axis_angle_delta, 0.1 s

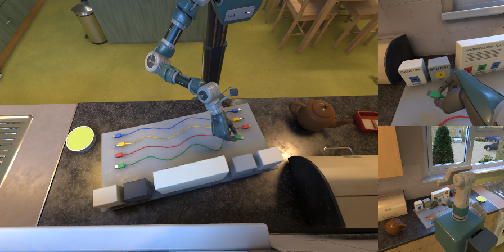R 597 -141 80, 29 60 -75, 90 -43 0, 4, tips 15 33 124, 16 60 125, 6 44 66, -10 40 58, -21 39 53. Base. Camera 850 -387 769, -45 9 -89, 23 97 -3

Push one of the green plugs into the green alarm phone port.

position: 0.4 -3.7 0.9; rotation: 0.01 0.01 -1.00 11.0; gripper: 0.0; thumb: 0.2 1.5 -0.5; index: 0.2 -1.5 -0.6; middle: 0.0 0.0 -0.2; ring: 0.0 0.0 -0.1; little: 0.0 0.1 -0.1
base: 0.0 0.0 0.0
